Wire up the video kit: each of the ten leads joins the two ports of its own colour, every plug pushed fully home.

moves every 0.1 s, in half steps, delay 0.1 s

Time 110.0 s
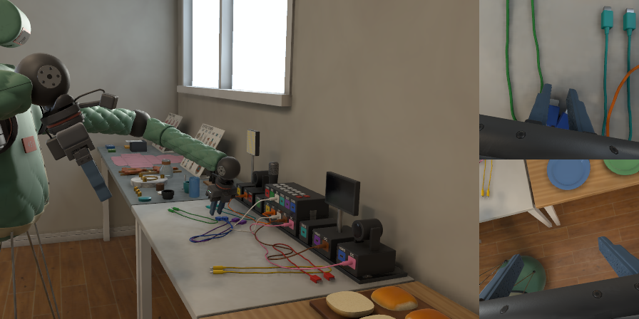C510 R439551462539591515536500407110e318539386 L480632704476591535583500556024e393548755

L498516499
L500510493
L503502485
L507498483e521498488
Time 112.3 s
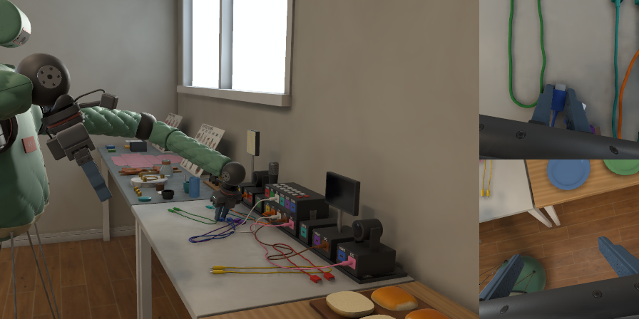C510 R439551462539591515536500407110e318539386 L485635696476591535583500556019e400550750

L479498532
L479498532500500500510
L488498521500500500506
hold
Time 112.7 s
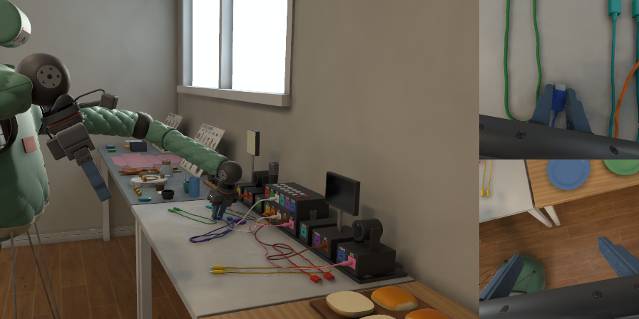C510 R439551462539591515536500407110e318539386 L481635702476591535583500556019e395549753

hold
hold
hold
hold
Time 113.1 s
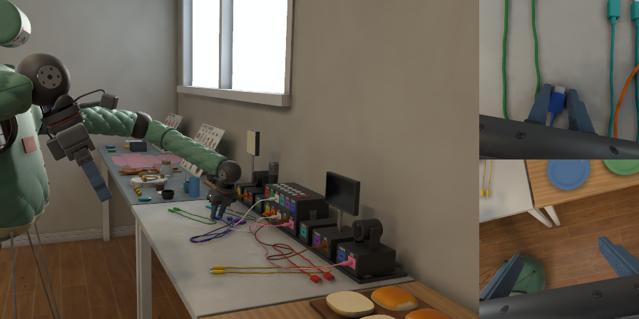C510 R439551462539591515536500407110e318539386 L481635702476591535583500556025e395549753

L501496496498502499500
L505496486
L507498483501504498500e521496488
L508498486
L504496491500502500500
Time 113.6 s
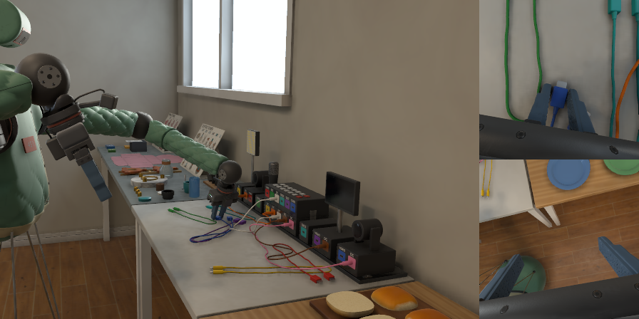C510 R439551462539591515536500407110e318539386 L482635700477591535584500555025e397549752

L500498497
hold
L498498503500500500475
hold
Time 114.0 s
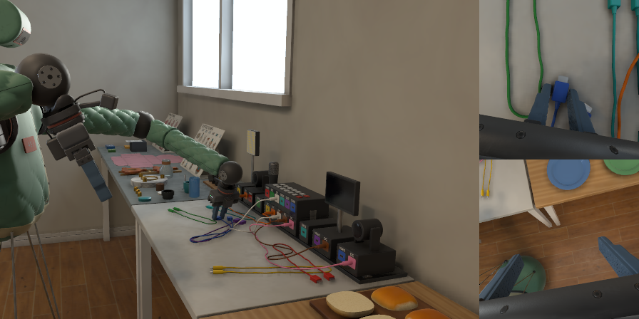C510 R439551462539591515536500407110e318539386 L483635699478591535584500554025e398549752

hold
hold
hold
hold
L497480500
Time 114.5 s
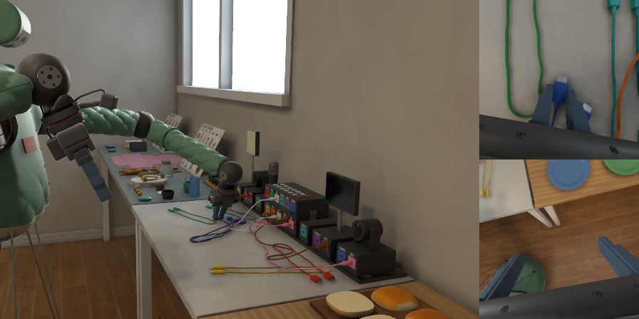C510 R439551462539591515536500407110e318539386 L483635699477591536584500554019e398549752

L497458500
L500434500
L502420494498504499500
L517422470500512500500e527470487
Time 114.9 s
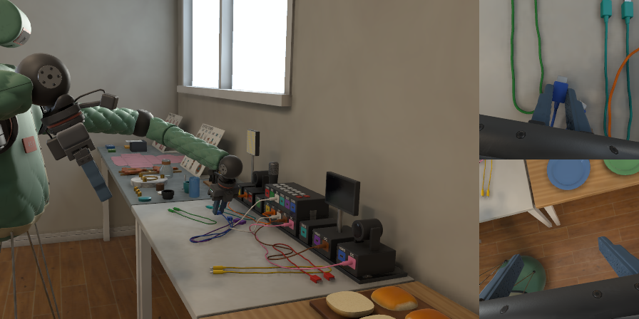C510 R439551462539591515536500407110e318539386 L483627699478591536584500554019e397546753

L532434442500522500500e551472470
L547452418502532501500
L553470410500538500500
L556478405500538500500e578494440
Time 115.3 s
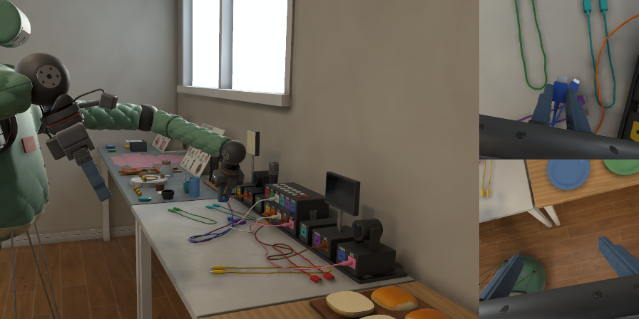C510 R439551462539591515536500407110e318539386 L489613688483591539592500540019e405541748

L556476402501540498500e578488436
L555476404500538497500e574488435
Re508496496 L555478404498538499500e567492435
L555480404500540500500e569492429
